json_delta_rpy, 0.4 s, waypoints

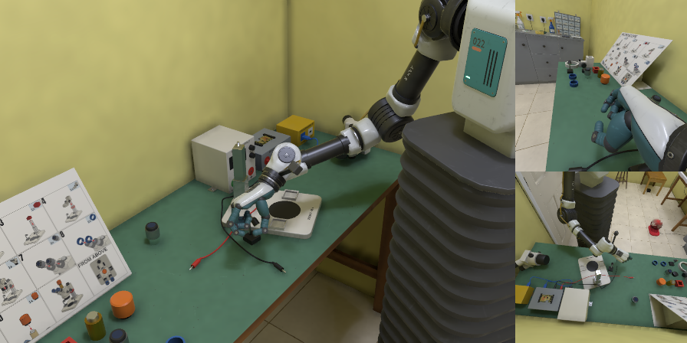R 472 -226 822, 23 49 -84, 97 -7 22, 9, tips 18 30 107, 18 64 108, 7 44 74, -10 41 66, -22 39 59. Base. Camera 757 680 1570, -28 -81 -51, -94 35 -4

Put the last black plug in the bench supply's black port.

{"arm": {"position": {"x": -63.5, "y": 19.2, "z": -55.5}, "rotation": {"roll": -1.5, "pitch": 12.9, "yaw": 8.3}, "thumb": {"thumb_x": 0.1, "thumb_y": -0.1, "thumb_z": 0.0}, "index": {"index_x": -0.5, "index_y": -0.5, "index_z": -0.1}, "middle": {"middle_x": 0.0, "middle_y": 0.0, "middle_z": 0.1}, "ring": {"ring_x": 0.0, "ring_y": 0.2, "ring_z": -0.4}, "little": {"little_x": 0.8, "little_y": 0.1, "little_z": -0.5}}}
